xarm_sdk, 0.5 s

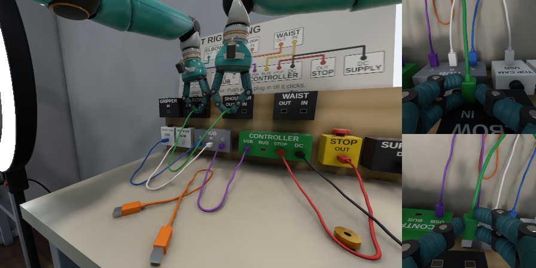R 556 -74 186, 13 3 -99, 23 97 6, 8, tips 0 -13 145, 12 13 146, -12 13 147. L 653 13 186, 3 -11 -99, 51 86 -8, 10, tips 0 13 145, 12 -14 146, -12 -13 146. Base. Head 0 9. Camera 186 1 171, 99 0 -16, 0 -100 0
right.set_servo_cartesian([555.9, -74.4, 185.5, 176.4, 7.1, 166.4])
right.set_gripper_position(56)
right.move_thumb(0.0, -12.5, 145.1)
right.move_index(11.5, 12.7, 146.5)
right.move_middle(-11.5, 12.9, 146.8)
left.set_servo_cartesian([653.0, 13.1, 185.9, -175.2, 4.9, 149.6])
left.set_gripper_position(65)
left.move_thumb(0.0, 13.2, 144.6)
left.move_index(11.5, -14.5, 146.3)
left.move_middle(-11.5, -12.5, 146.1)
base.move(0.0, 0.0, 0.0)
head.move(0.0, 9.3)

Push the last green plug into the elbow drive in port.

right.set_servo_cartesian([558.6, -75.6, 183.9, 176.3, 6.9, 166.4])
right.set_gripper_position(0)
right.move_thumb(0.0, 4.5, 137.1)
right.move_index(11.5, -1.2, 140.5)
right.move_middle(-11.5, -2.1, 140.7)
left.set_servo_cartesian([655.4, 12.0, 184.9, -175.4, 5.1, 149.6])
left.set_gripper_position(0)
left.move_thumb(0.0, -13.6, 129.6)
left.move_index(11.5, 8.0, 136.0)
left.move_middle(-11.5, 9.4, 135.9)
base.move(0.6, -0.2, -0.1)
